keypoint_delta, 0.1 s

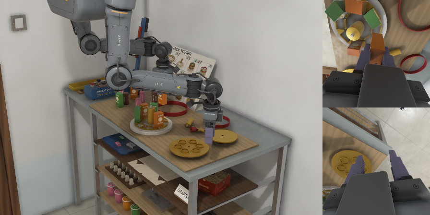R 200 777 1581, 0 100 0, -22 0 -97, 57. L 12 750 2035, -1 100 1, 82 0 57, 27. Base. Camera 935, 0 38 92, 100 -1 0

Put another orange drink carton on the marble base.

R500500500 L498504500498500497506500503 B500500500
